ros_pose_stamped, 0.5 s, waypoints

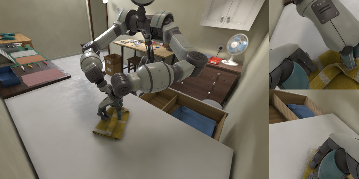R 666 260 186, -1 0 -100, -37 93 0, 12, tips 21 42 153, 30 74 155, 6 74 155. L 759 344 208, -10 22 -97, -43 87 24, 60, tips 21 -18 153, 30 -98 155, 6 -98 155. Base. Camera 1072 745 736, -65 -52 -55, -65 75 5
right_pose: {position: {x: 0.6660, y: 0.2599, z: 0.1859}, orientation: {x: 0.189, y: -0.982, z: -0.001, w: 0.003}}
right_gripper: {position: 0.0116}
right_thumb: {thumb_x: 0.0215, thumb_y: 0.0421, thumb_z: 0.1534}
right_index: {index_x: 0.0296, index_y: 0.0744, index_z: 0.1550}
right_middle: {middle_x: 0.0057, middle_y: 0.0737, middle_z: 0.1547}
left_pose: {position: {x: 0.7589, y: 0.3443, z: 0.2079}, orientation: {x: 0.227, y: -0.966, z: -0.120, w: 0.023}}
left_gripper: {position: 0.0602}
left_thumb: {thumb_x: 0.0214, thumb_y: -0.0178, thumb_z: 0.1533}
left_index: {index_x: 0.0297, index_y: -0.0983, index_z: 0.1546}
left_middle: {middle_x: 0.0058, middle_y: -0.0985, middle_z: 0.1547}
base: {forward: 0.0000, left: 0.0000, turn_left: 0.000}

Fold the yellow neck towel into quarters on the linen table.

right_pose: {position: {x: 0.6661, y: 0.2596, z: 0.1753}, orientation: {x: 0.188, y: -0.982, z: -0.001, w: 0.004}}
right_gripper: {position: 0.0138}
right_thumb: {thumb_x: 0.0209, thumb_y: 0.0411, thumb_z: 0.1533}
right_index: {index_x: 0.0296, index_y: 0.0745, index_z: 0.1550}
right_middle: {middle_x: 0.0057, middle_y: 0.0753, middle_z: 0.1545}
left_pose: {position: {x: 0.7593, y: 0.3454, z: 0.2002}, orientation: {x: 0.226, y: -0.966, z: -0.120, w: 0.023}}
left_gripper: {position: 0.0606}
left_thumb: {thumb_x: 0.0216, thumb_y: -0.0181, thumb_z: 0.1533}
left_index: {index_x: 0.0297, index_y: -0.0985, index_z: 0.1546}
left_middle: {middle_x: 0.0058, middle_y: -0.0986, middle_z: 0.1546}
base: {forward: -0.0001, left: 0.0000, turn_left: 0.000}
